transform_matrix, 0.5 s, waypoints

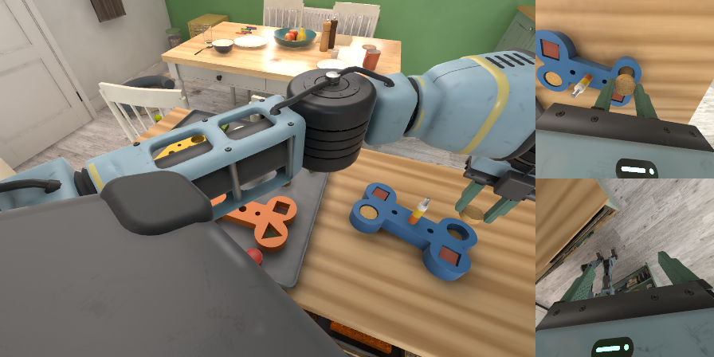R 383 -360 230, 1 0 -100, 0 -100 0, 110. L 615 -14 103, 0 0 -100, 20 -98 0, 35. Base. Head 46 46. Camera 156 57 463, 49 50 -72, 72 -70 0
right matrix: 1.000 0.000 0.007 0.383 0.000 -1.000 0.001 -0.360 0.007 -0.001 -1.000 0.230; gripper: 0.110
left matrix: 0.980 0.201 -0.001 0.615 0.201 -0.980 -0.002 -0.014 -0.001 0.002 -1.000 0.103; gripper: 0.035
base: 0.000 0.000 0.000
head: 0.798 0.801

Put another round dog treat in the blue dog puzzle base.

right matrix: 1.000 0.000 0.007 0.383 0.000 -1.000 0.002 -0.360 0.007 -0.002 -1.000 0.230
left matrix: 0.979 0.205 0.002 0.615 0.205 -0.979 -0.006 -0.017 0.000 0.006 -1.000 0.067; gripper: 0.033
